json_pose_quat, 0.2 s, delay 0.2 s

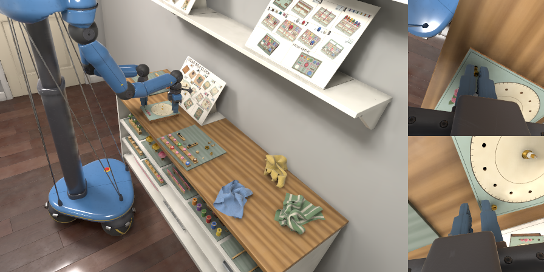R 528 -43 868, 0 -1 -100, -6 100 -1, 17. L 359 69 863, 0 0 -100, 85 53 0, 8. Base. Camera 119 -1501 1862, 31 73 -61, 94 -32 10
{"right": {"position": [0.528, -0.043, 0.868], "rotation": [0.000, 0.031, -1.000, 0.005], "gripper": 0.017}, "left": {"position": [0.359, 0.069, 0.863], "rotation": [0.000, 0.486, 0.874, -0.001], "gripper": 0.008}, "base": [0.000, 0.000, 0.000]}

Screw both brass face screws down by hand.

{"right": {"position": [0.541, -0.016, 0.857], "rotation": [0.000, 0.079, -0.997, 0.000]}, "left": {"position": [0.358, 0.069, 0.863], "gripper": 0.000}}
